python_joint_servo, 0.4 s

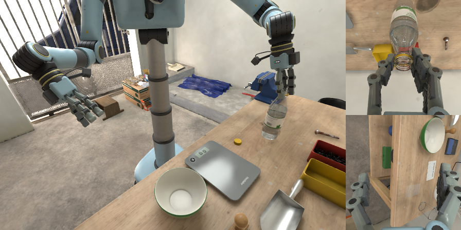R joints 26 2 81 37 -93 39, 556 -128 214, 20 57 -80, 48 65 59, 104. L joints -10 57 111 39 -81 59, 391 511 215, 27 22 -94, -64 76 0, 27. Torso joints 704. Camera 970 151 520, -83 -6 -56, -5 100 -4
right.servo_j([0.453, 0.043, 1.418, 0.649, -1.616, 0.684])
right.gripper.move(0.104)
left.servo_j([-0.170, 0.997, 1.931, 0.677, -1.408, 1.023])
left.gripper.move(0.027)
torso.move(0.704)

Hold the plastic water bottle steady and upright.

right.servo_j([0.432, 0.039, 1.363, 0.811, -1.477, 0.870])
left.servo_j([-0.101, 1.053, 2.017, 0.759, -1.492, 0.991])
left.gripper.move(0.022)
